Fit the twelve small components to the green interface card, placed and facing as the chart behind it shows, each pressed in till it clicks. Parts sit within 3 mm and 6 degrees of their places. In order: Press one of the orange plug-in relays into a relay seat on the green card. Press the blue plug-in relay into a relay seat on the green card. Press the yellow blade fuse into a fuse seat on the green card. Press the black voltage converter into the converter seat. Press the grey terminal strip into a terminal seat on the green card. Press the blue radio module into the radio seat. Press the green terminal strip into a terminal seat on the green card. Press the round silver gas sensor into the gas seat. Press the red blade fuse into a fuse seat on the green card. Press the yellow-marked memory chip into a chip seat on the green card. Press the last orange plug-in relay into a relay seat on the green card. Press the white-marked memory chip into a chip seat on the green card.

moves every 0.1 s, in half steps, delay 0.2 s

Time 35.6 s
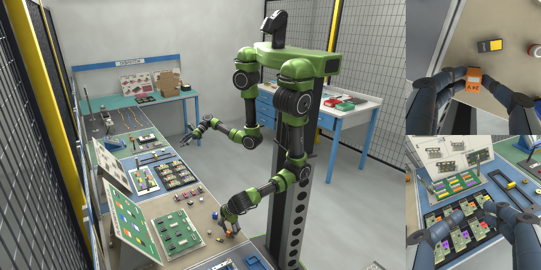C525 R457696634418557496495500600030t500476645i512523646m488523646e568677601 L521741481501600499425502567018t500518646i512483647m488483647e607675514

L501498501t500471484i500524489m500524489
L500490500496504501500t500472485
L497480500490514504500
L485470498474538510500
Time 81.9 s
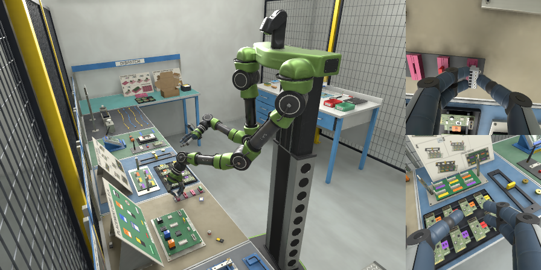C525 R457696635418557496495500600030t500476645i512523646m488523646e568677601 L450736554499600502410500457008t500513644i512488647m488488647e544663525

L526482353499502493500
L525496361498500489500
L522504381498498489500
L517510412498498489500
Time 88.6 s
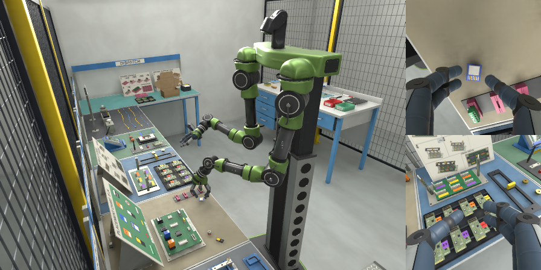C525 R457696635418557496495500600030t500476645i512523646m488523646e568677601 L487740551502600500400502503034t500526646i512475647m488475647e578677509

L501518499
hold
hold
hold
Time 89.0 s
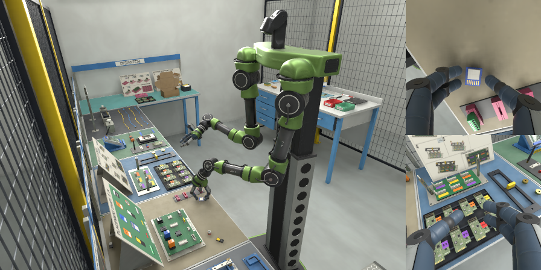C525 R457696635418557496495500600030t500476645i512523646m488523646e568677601 L486743551502600500400502503034t500526646i512475647m488475647e578677509

hold
Lt500495500i500505500m500505500
Lt500494500i500506500m500506500
Lt500494500i500506500m500506500
Lt500494500i500506500m500506500
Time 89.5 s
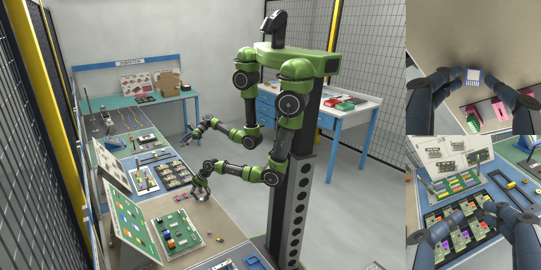C525 R457696635418557496495500600030t500476645i512523646m488523646e568677601 L486744551502600500400502503030t500524646i512477647m488477647e578677509

Lt500494500i500506500m500506500
Lt500498499i500502499m500502499
Lt500497498i500502498m500502498
L502490496501498501500
L498476489503490503500i500502499m500502499
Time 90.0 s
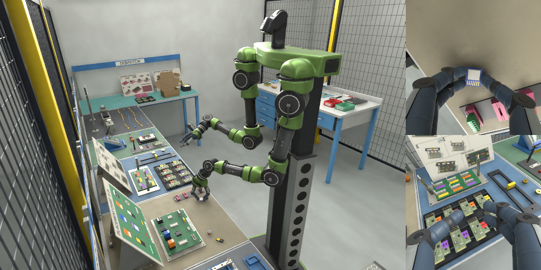C525 R457696635418557496495500600030t500476645i512523646m488523646e568677601 L486744551502600500400502503022t500520646i512481647m488481647e578677509

L488460463510464502500
L475450434516438499500
L466452412519418497500
L461458400520408495500
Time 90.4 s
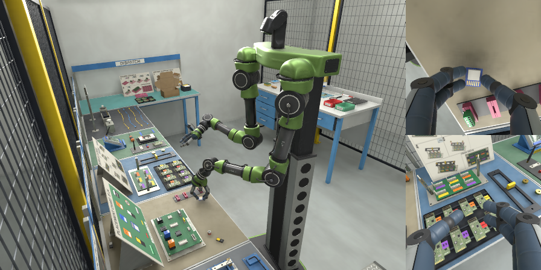C525 R457696635418557496495500600030t500476645i512523646m488523646e568677601 L485740548501600503400501493021t500520645i512481647m488481647e579677509

L459464395517402495500
L459470392516400497500
L457476390511400498500
L457480390510400499500
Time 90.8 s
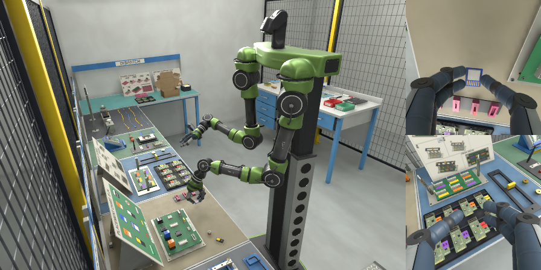C525 R457696635418557496495500600030t500476645i512523646m488523646e568677601 L479734533499599515416507446021t500519645i512481647m488481647e577677507

L457484390507400499500
L456488389504400499500
L456492389500402500500
L455498387496402498500
